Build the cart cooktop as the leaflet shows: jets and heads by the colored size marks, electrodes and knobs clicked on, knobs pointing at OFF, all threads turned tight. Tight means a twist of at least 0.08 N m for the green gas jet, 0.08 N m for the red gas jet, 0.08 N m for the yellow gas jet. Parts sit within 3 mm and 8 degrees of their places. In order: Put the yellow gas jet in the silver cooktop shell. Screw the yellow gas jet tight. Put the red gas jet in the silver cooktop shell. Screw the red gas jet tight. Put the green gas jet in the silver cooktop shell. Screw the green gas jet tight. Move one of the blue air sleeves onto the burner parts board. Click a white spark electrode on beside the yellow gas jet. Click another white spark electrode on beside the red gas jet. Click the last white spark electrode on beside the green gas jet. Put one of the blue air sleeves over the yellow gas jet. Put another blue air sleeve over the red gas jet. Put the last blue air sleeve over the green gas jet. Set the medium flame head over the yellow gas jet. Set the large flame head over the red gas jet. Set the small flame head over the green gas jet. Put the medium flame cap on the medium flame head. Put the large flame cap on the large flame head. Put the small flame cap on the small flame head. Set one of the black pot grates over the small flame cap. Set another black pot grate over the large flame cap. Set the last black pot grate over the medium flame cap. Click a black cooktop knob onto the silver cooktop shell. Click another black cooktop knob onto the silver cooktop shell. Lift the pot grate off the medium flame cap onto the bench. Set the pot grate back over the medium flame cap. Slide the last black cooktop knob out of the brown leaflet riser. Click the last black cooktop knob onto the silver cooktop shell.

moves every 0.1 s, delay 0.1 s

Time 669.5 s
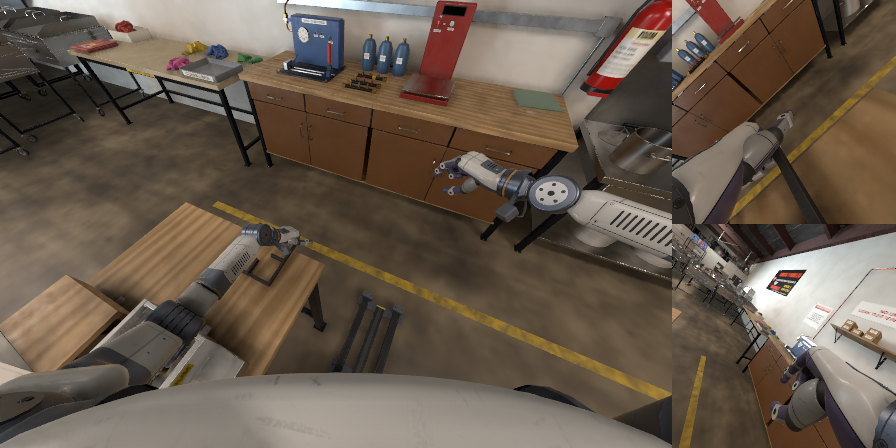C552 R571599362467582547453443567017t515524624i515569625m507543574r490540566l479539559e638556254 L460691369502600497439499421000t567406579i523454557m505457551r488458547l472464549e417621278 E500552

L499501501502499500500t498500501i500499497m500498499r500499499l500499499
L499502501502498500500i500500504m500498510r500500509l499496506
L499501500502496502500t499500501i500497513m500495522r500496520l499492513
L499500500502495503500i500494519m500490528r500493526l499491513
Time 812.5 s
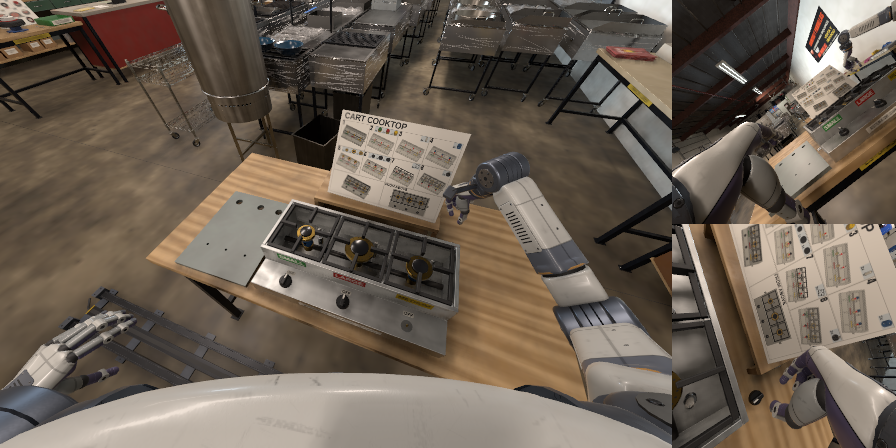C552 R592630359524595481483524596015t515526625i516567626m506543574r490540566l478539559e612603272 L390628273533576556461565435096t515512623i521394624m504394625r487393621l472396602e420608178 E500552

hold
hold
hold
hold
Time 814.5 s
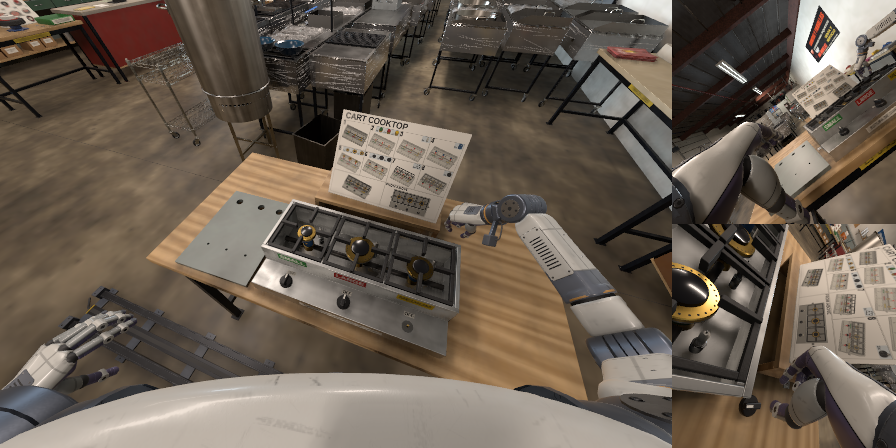C552 R602652358522597511426509566015t515526625i516568626m506543574r490540566l478539559e619603259 L390628273533576556461565434096t515512623i521394624m504394625r487393621l472396602e420607178 E500552

R511522499503480503500
R510522499503480503500
R510521499503481503500
R510518500503483502500
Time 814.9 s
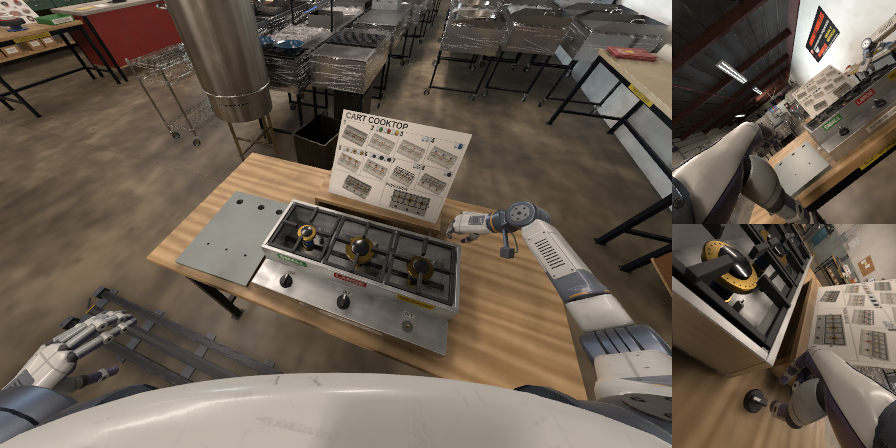C552 R606661358513597520410503543015t515526625i516568626m506543574r490540566l478539559e618604260 L390628273533576556461565434096t515512623i521394624m504394625r487393621l472396602e420607178 E500552

R507514500503486502500
R504508500
hold
hold
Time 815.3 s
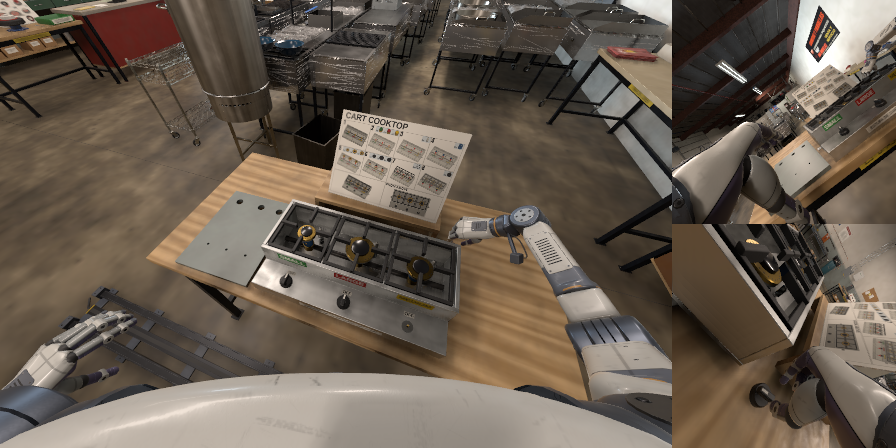C552 R608666358507597525404500529015t515526625i516568626m506543574r490540566l478539559e615605264 L390628273533576556461565434096t515512623i521394624m504394625r487393621l472396602e420607178 E500552

hold
hold
hold
R501500500
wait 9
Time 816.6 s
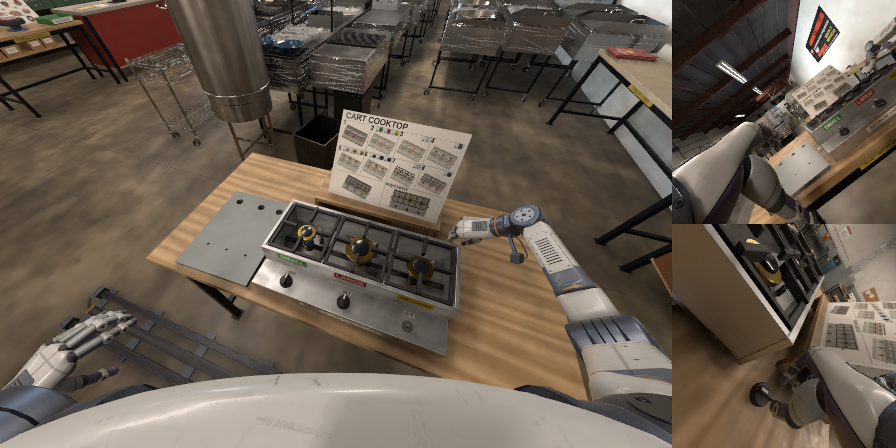C552 R609665358508597525404500529015t515526625i516568626m506543574r490540566l478539559e615605265 L390628273533576556461565434096t515512623i521394624m504394625r487393621l472396602e421607178 E500552

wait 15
R500500500500499500500
Re506493501
Re512486501
Re514482501
Re512482502
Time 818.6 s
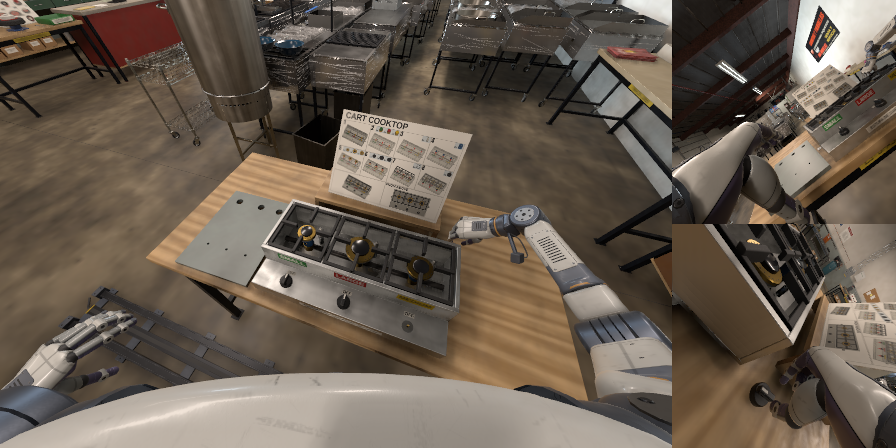C552 R609665358507597525404500528015t515526625i516568626m506543574r490540566l478539559e617602265 L390628273533576556461565434096t515512623i521394624m504394625r487393621l472396602e421607178 E500552

Re511483503
Re510483504
Re509483504
Re508483505
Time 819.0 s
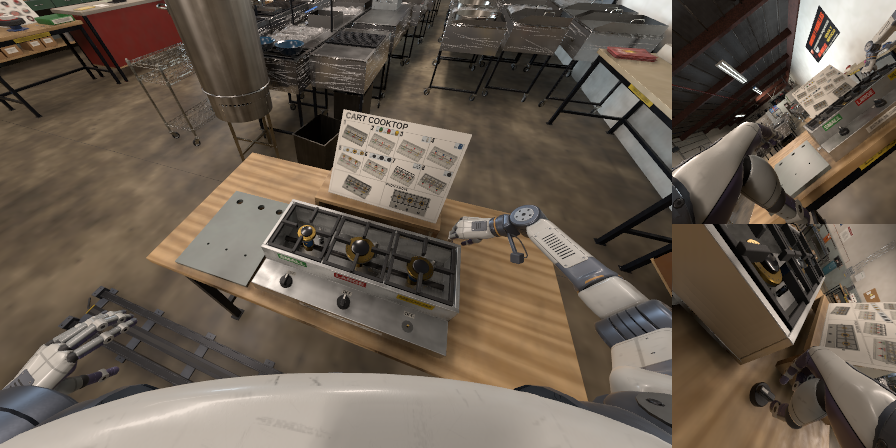C552 R609666358507597525404500528015t515526625i516568626m506543574r490540566l478539559e622595266 L390628273533576556461565434096t515512623i521394624m504394625r487393621l472396602e421608178 E500552

hold
hold
hold
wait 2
R500509500
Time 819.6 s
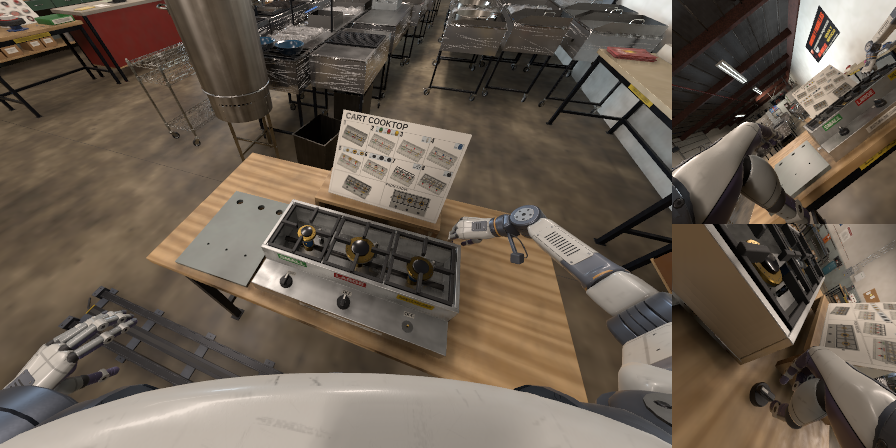C552 R609666358507597525404500528015t515526625i516568626m506543574r490540566l478539559e624591267 L390628273533576556461565434096t515512623i521394624m504394625r487393621l472396602e421608178 E500552

R500518501499500500500t500506500i500494500
R500523501e491508508
R500519501t500506500i500493500
R500512500t500506500i500493500
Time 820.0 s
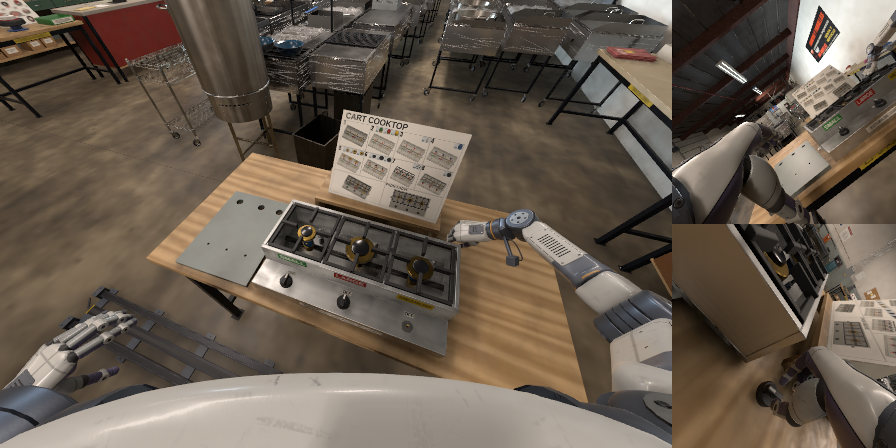C552 R609670358507597524404500528011t515528625i516565626m506543574r490540566l478539559e621593269 L390628273533576556461565434096t515512623i521394624m504394625r487393621l472396602e421608178 E500552

Rt500506500i501493500
Rt500501499i501493499
Ri501491499
Rt500508498i501492498r500500499
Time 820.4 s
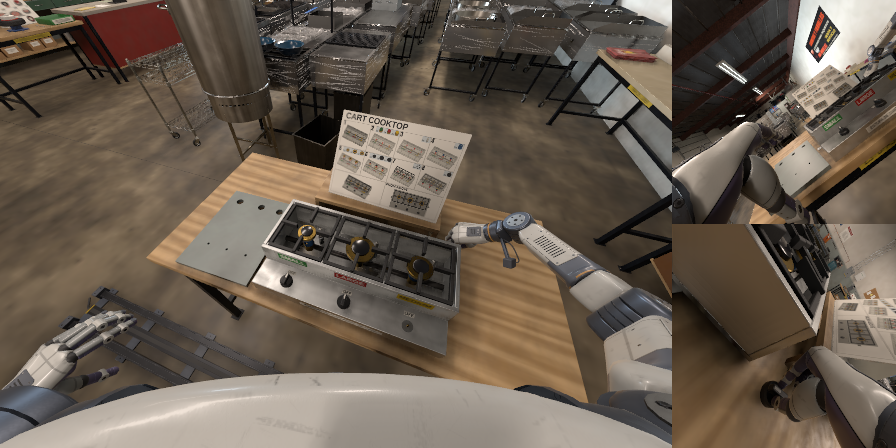C552 R609673359507597525404500528004t515532625i516559627m506543574r490540566l478539559e621594271 L390628273533576556461565434096t515512623i521394624m504394625r487393621l472396602e421607178 E500552

Rt501513497i502490496m500500497r500500497l501501498
Ri502491496l501501497
Rm501500497r500500497
R501504499m501500497r500500497l501501498
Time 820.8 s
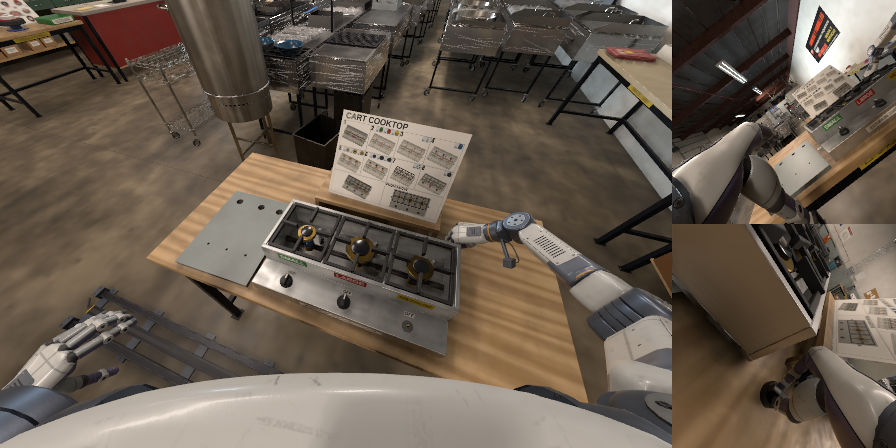C552 R609673359507597525404500528002t515533625i516556627m506543573r490540565l479539558e621594270 L390628273533576556461565434096t515512623i521394624m504394625r487393621l472396602e421607178 E500552

Rm500500497r500500497l501501498
Rm500500497r500500497l500500498
Rm500500497r500500497l500500498
hold
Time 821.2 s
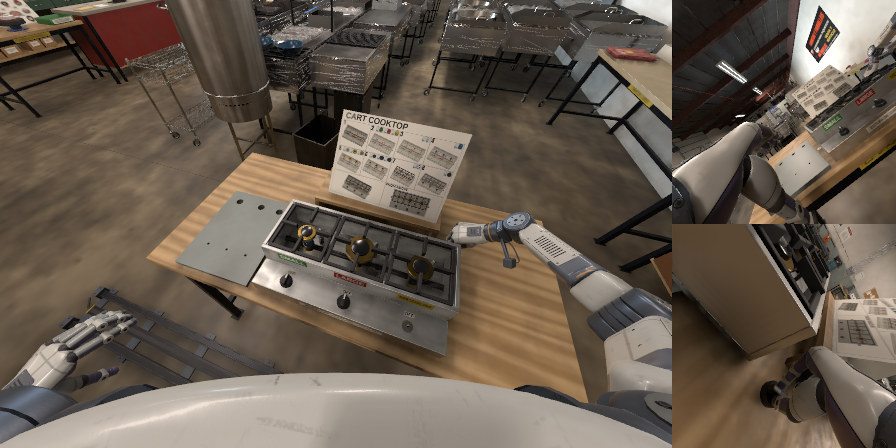C552 R609673359507597525404500528002t515533625i516556626m506543568r490540561l479540555e621594270 L390628273533576556461565434096t515512623i521394624m504394625r487393621l472396602e421607178 E500552

Rm500500497r500501497l500501498
hold
hold
Rm500501498r500501499l500501498
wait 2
Rm500501499r500501499
hold
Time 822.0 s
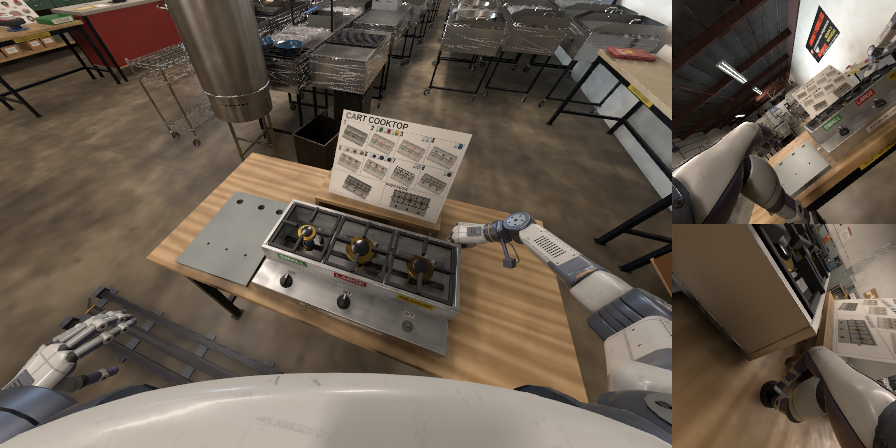C552 R609673359507597525404500528002t515533625i516556626m507545563r490542556l478542551e621594270 L390628273533576556461565434096t515512623i521394624m504394625r487393621l472396602e421607178 E500552

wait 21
Rt502511497i501491497r499501500
hold
hold
hold
hold
hold
hold
hold
hold
hold
hold
R501500499500506500500
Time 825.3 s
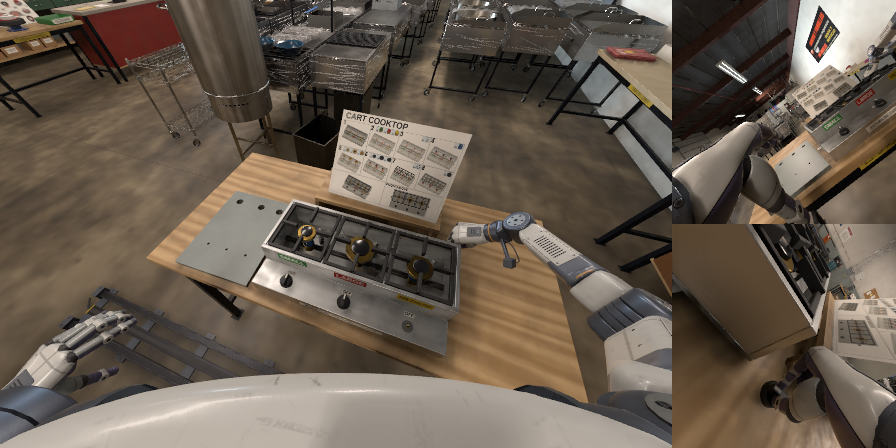C552 R609673359507597525404500528003t515533625i516556626m507545563r490543556l478542551e621594270 L390628273533576556461565434096t515512623i521394624m504394625r487393621l472396602e421607178 E500552

R500496499500512500500
R500491500500516500500
R499487501500519500500t501508498i501494498l501500501
R499487500500520500500t501506498i501495498m500499502r500500502l501499502
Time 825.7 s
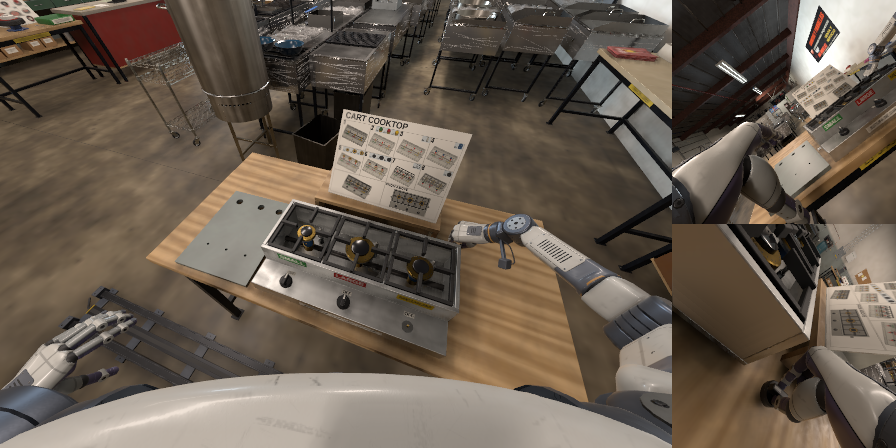C552 R609671358511597523410500544002t515534625i516556626m507545563r490543556l478542551e623592266 L390628273533576556461565434096t515512623i521394624m504394625r487393621l472396602e420607178 E500552

R498487500500520500500m500499503r500499503l501499503
R497485501500520500500m500499504
R495483502500520500500r500499502l500499502
R494482502500520500500
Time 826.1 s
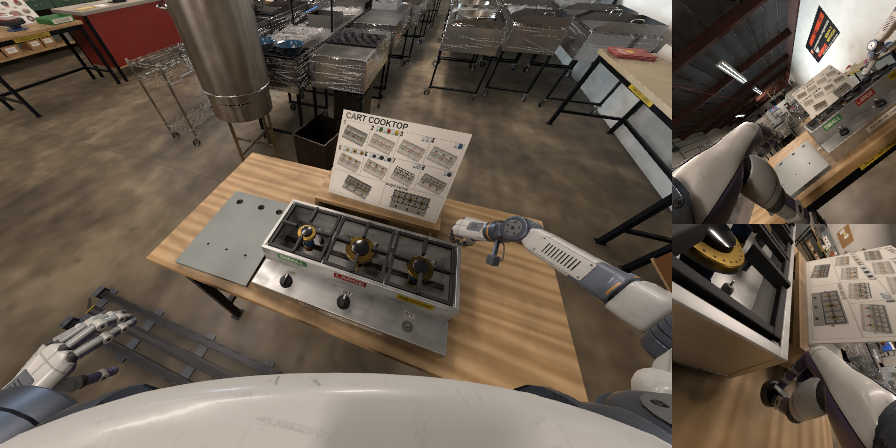C552 R608665359518597518427500568002t515534624i516557626m507544566r490542559l479541553e628587261 L390628273533576556461565434096t515512623i521394624m504394625r487393621l472396602e420607178 E500552

R492482501500520500500t501507499i501493498
R491481502500520500500
R492481503500520500500
R493482503500520500500i501491498
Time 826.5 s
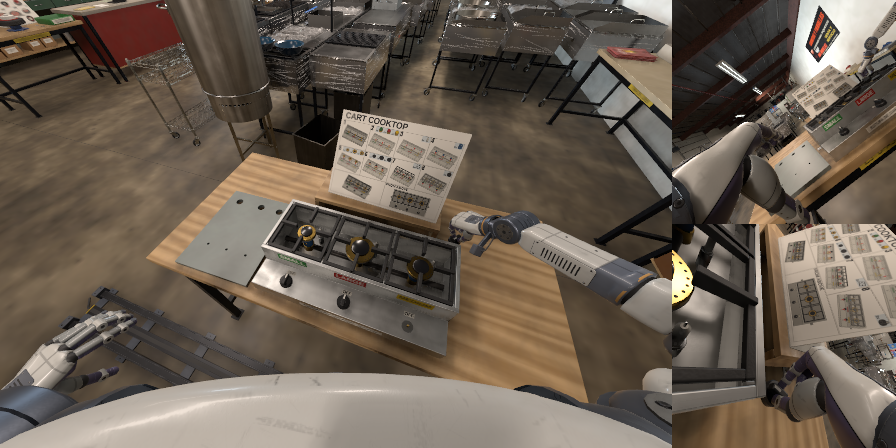C552 R605659359522597514445500584002t515534625i516557626m507544567r490541560l478540554e631582260 L390628273533576556461565434096t515512623i521394624m504394625r487393621l472396602e421607178 E500552

R492482503500520500500t500505498i501493498
R492481503500521500500i501494498
R492481503500521500500i501494498m500500501
R493481503500520500500
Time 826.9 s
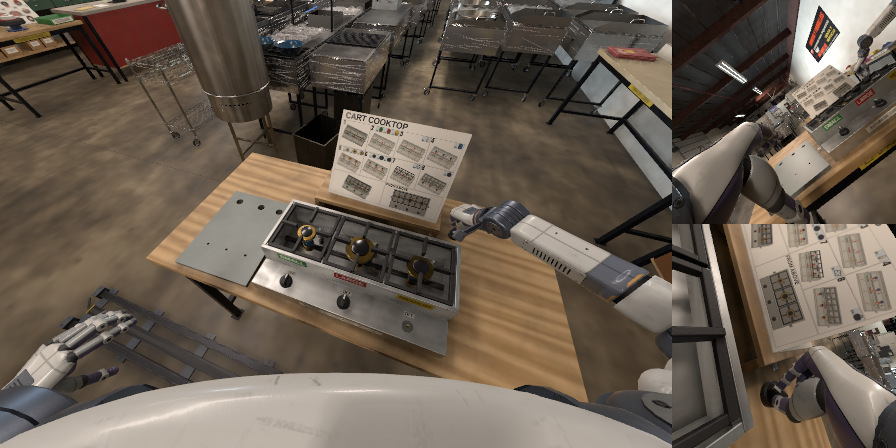C552 R602650360525597506475500597002t515534625i516557626m507544567r490541560l478540554e630584260 L390628273533576556461565434096t515512623i521394624m504394625r487393621l472396602e420607178 E500552

R492482503500520500500e494504511
R492481503500520500500
R492482503500520500500
R492481503500520500500
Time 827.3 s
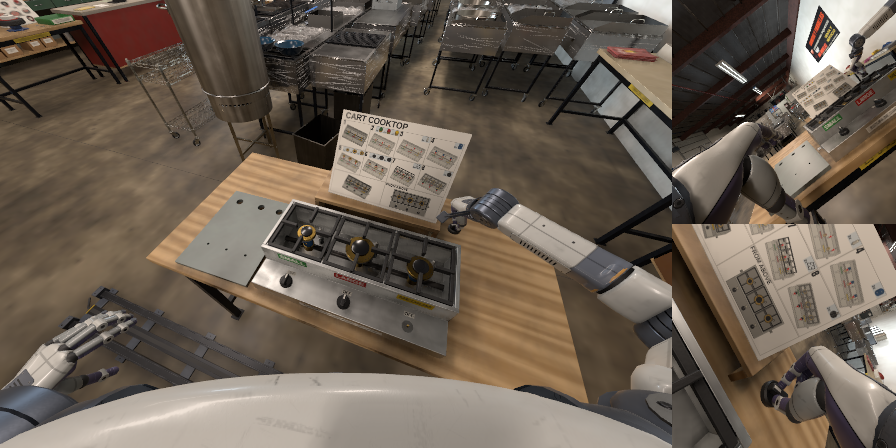C552 R599642361525597499503500600002t515534625i516557626m507544568r490541560l478540554e628586264 L390628273533576556461565434096t515512623i521394624m504394625r487393621l472396602e420607178 E500552

R492481503500520500500
R493481503499520500500
R493482503499519499500
R494485502499517499500
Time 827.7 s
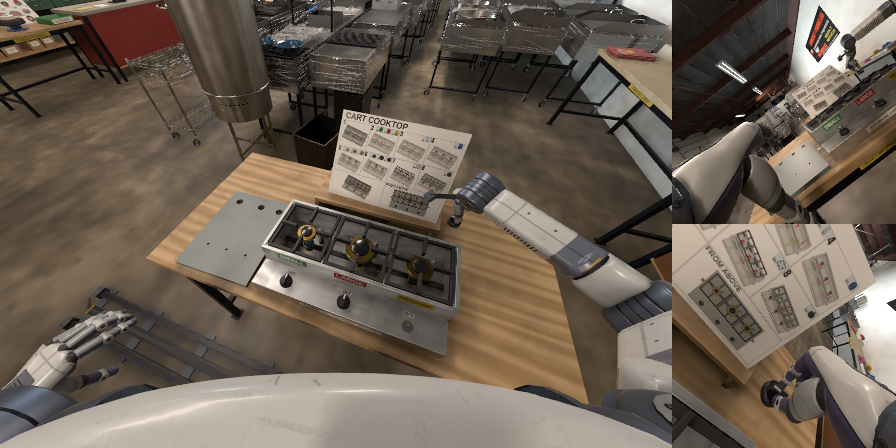C552 R596635362524597493528500596002t515534625i516557626m507544568r490541560l478540554e623589271 L390628273533576556461565434096t515512623i521394624m504394625r487393621l472396602e420607178 E500552

R495488502500513499500t501507499i501493498
R497493501500507500500t501506499i501494498m500500499
R499497500500503500500
hold
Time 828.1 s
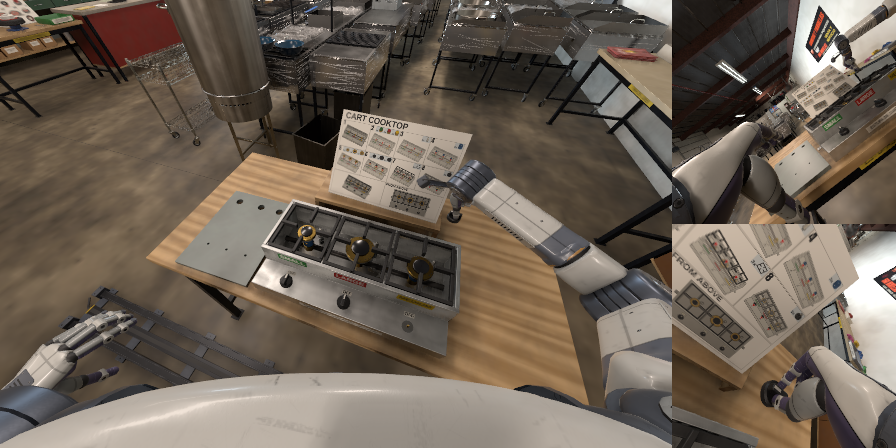C552 R594630362523597488546500589002t515534625i516557626m507544568r490541560l478540554e619590277 L390628273533576556461565434096t515512623i521394624m504394625r487393621l472396602e421607178 E500552

Rm500500501
hold
B501504496
B503510489
B507518480
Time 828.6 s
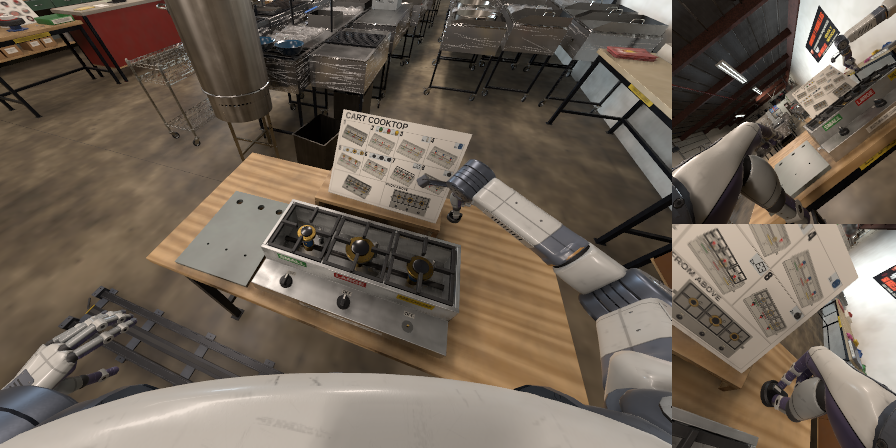C552 R594630362523597488546500589002t515534625i516557626m507544568r490541560l478540554e618590277 L390628273533576556461565434096t515512623i521394624m504394625r487393621l472396602e420607178 E500552

B509525472
B511533464
B512540458
B513547451
